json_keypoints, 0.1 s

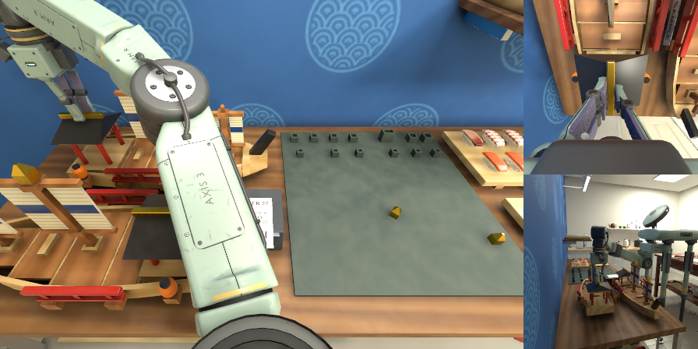R 724 407 190, 1 -1 -100, -100 -1 -1, 12. Base. Head 0 46. Camera 237 0 491, 70 0 -72, 0 -100 0
{"arm": {"points": [722.7, 407.1, 310.4, 739.9, 406.6, 190.6, 708.3, 406.4, 190.2]}, "base": [0.0, 0.0, 0.000], "head": [0.002, 0.801]}

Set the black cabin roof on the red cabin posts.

{"arm": {"points": [724.8, 407.1, 307.3, 735.3, 406.5, 187.4, 715.3, 406.5, 187.3]}}
